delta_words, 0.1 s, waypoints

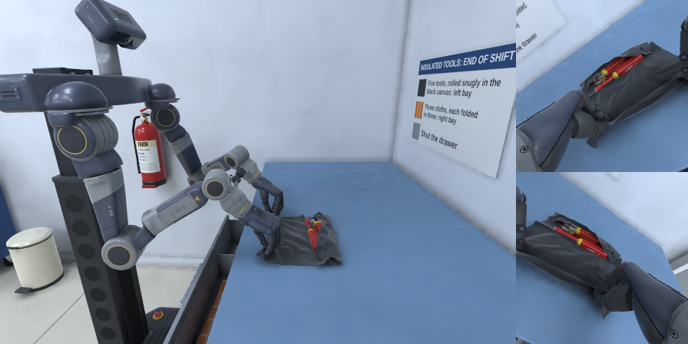R 11 430 676, 5 99 12, 99 -4 -11, 0, tips 15 43 125, 23 49 125, 4 49 126, -12 47 122, -27 49 109. L 34 430 868, 2 99 -12, -99 4 10, 0, tips 14 -41 126, 23 -50 126, 4 -51 127, -13 -47 122, -28 -49 109. Base. Camera 1282, -1 30 95, 100 4 0

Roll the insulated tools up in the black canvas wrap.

R right 6 up 19 near 1t502520492i497489495m501493497r500501500l500500500 L right 6 up 19 near 1 tipaway 0 open 1t502486495i498509497m501507497r500499500l500500500 B500500500
